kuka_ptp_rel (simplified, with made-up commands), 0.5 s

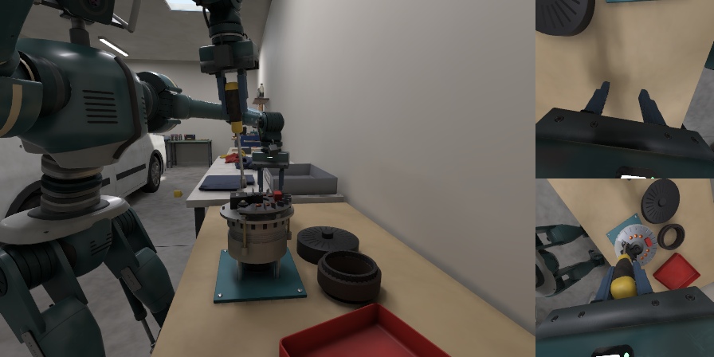R joints 120 14 -92 96 -64 88 -10, 387 23 367, 7 8 -99, 100 2 7, 29. L joints 84 61 -93 114 -96 84 -33, 409 267 132, -1 0 -100, -100 -8 1, 52. Torso joints 402. Base. Camera 595 -518 327, -24 95 -19, 97 24 0

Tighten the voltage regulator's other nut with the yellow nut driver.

R: PTP_REL {A1 -5.63, A2 0.91, A3 6.85, A4 2.57, A5 -5.91, A6 4.35, A7 -55.22}
R: GRIP(0.0)
L: PTP_REL {A1 -0.09, A2 0.01, A3 -0.05, A4 -0.02, A5 -0.09, A6 -0.12, A7 -0.02}
SET_torso({t1 0.9})
